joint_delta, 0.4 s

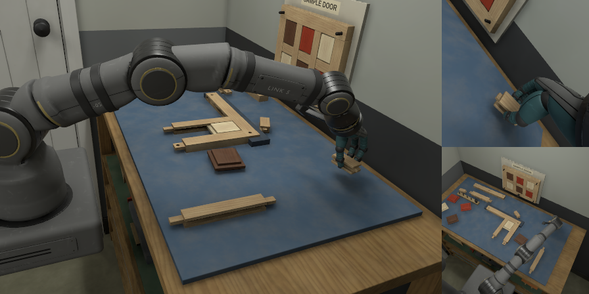R joints 19 60 9 43 13 41 -34, 704 -111 63, 4 1 -100, 98 18 4, 18, tips 13 22 104, 18 52 106, 3 54 105. Torso joints 524. Base. Camera 150 -642 482, 36 79 -49, 92 -39 6

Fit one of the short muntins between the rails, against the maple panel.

R627404695702536616096485t501514496i499490497m500496499 B500500500
